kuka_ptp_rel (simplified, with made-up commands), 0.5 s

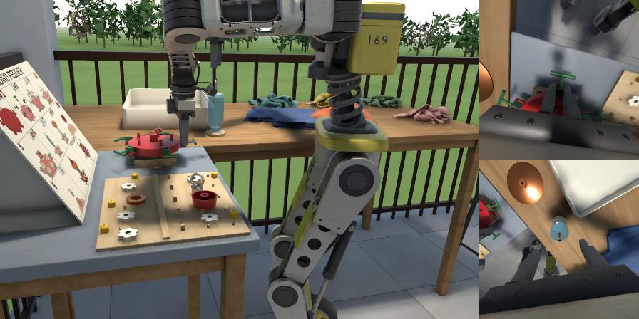R joints 129 61 -124 121 -74 82 -127, 368 -258 1047, 0 0 -100, 0 -100 0, 76. L joints 87 15 -112 93 -94 68 -79, 412 25 859, 0 0 -100, -38 92 0, 15. Torso joints 445. Base. Camera 157 1058 1163, 9 -94 -32, -99 -10 3

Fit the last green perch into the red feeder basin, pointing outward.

L: PTP_REL {A1 -0.01, A2 0.01, A3 0.00, A4 0.05, A5 -0.05, A6 -0.03, A7 -0.22}
L: GRIP(29.0)
